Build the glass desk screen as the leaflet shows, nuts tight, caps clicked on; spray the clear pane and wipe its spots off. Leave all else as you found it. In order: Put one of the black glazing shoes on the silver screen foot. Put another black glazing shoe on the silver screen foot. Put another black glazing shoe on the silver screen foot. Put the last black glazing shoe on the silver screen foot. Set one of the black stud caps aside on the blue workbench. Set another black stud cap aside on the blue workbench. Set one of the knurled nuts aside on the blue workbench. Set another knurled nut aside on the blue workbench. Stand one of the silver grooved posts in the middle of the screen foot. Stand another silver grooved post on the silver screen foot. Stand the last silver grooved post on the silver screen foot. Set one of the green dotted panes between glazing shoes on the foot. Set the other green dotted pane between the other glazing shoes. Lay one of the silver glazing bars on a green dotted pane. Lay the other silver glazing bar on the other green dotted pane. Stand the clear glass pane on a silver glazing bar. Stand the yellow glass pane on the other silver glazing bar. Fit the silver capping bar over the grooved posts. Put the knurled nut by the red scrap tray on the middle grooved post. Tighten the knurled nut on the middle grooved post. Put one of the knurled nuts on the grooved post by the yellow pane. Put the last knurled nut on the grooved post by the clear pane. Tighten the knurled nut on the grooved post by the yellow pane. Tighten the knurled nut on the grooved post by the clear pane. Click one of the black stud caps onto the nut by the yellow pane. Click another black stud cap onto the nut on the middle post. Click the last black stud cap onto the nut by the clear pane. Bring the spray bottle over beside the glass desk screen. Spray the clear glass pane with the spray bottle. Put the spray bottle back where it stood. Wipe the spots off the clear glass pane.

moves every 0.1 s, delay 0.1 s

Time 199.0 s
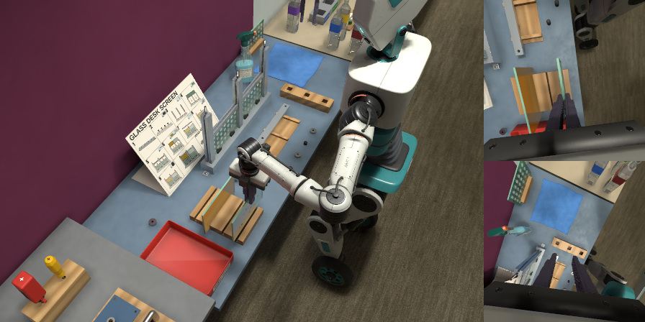C551 R566751649500600500597500475039e636709664 L504804463501600500587500450006e560740413

L500450501e490498504
L500454500e488496505
L500460500
L499471501
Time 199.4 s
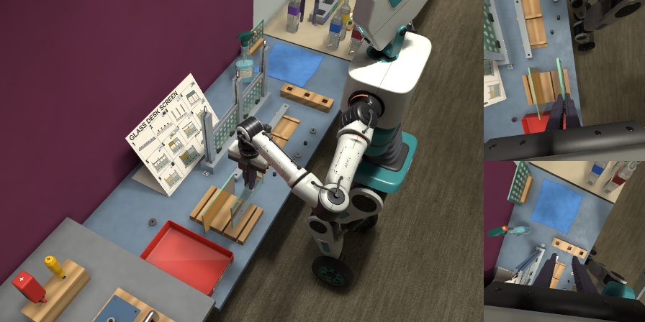C551 R566751649500600500597500475039e636709664 L504783463501600500587500450006e556739415

L500483501
L500492500
hold
hold
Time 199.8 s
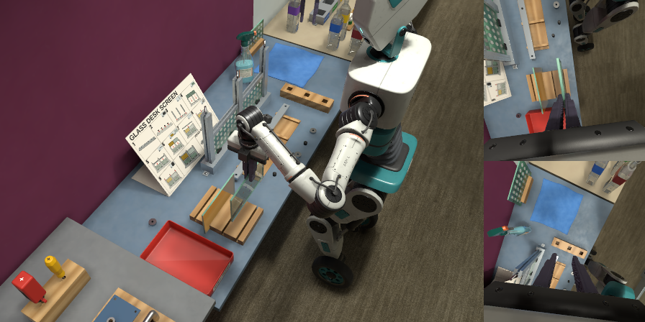C551 R566751649500600500597500475039e636709664 L504777463500600500587500450006e554738415

hold
B504500500
B516500500
B532500500
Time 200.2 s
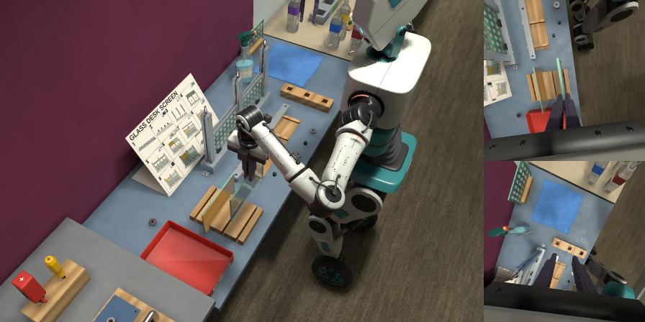C551 R565750650500600500597500475039e633709665 L502776464500600500587500450006e552738417

B544500500
L498499502499500500500 B548500500
B543500500
L501498499 B530500500
